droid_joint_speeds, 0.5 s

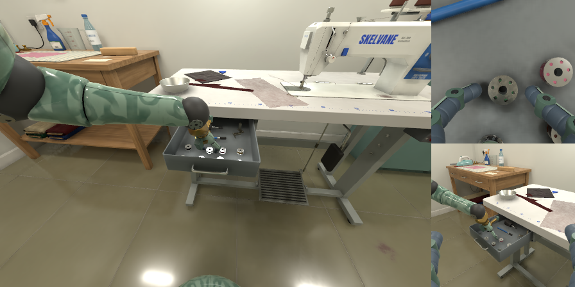R joints 31 34 -6 108 121 -81 35, 367 -95 356, -7 99 -7, 100 8 4, 83, tips 0 -49 96, 0 49 97. L joints -20 48 -5 109 20 -59 145, 283 348 12, 35 21 -91, 49 -87 -1, 30, tips 0 21 97, 0 -20 97. Torso joints 319. Camera 88 68 308, 48 61 -62, 78 -62 0

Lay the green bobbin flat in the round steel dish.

[0.00, 0.00, 0.00, 0.00, 0.00, 0.00, 0.00, 0.00, 0.000, 0.000, 0.000, 0.000, 0.000, 0.000, 0.00, 0.00, 0.00, 0.00, 0.00, 0.00, 0.00, 0.97, 0.000, -0.018, 0.000, 0.000, 0.019, 0.000, 0.000]
